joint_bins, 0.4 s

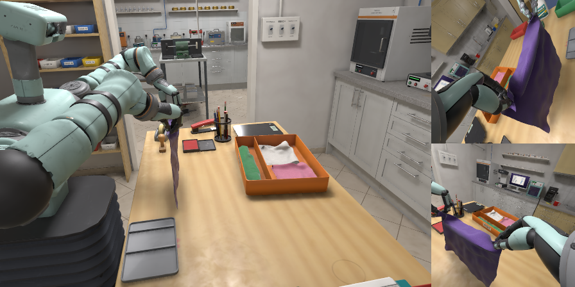R joints 89 83 -54 136 -113 62 -110, 395 -86 1181, -5 56 -82, 98 17 7, 0, tips 14 35 106, 18 46 106, 4 42 107. L joints 97 82 -59 136 109 -83 77, 395 140 1152, 7 0 -100, -87 50 -6, 0, tips 13 -35 103, 17 -46 104, 4 -44 105. Torso joints 262. Base. Camera 432 -791 1448, 11 90 -41, 99 -13 -3

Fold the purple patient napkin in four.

113 118 117 117 108 114 126 0 128 128 128 128 128 128 128 128 128 109 119 122 119 98 139 120 1 128 128 128 128 128 128 128 128 128 128 128 128 128
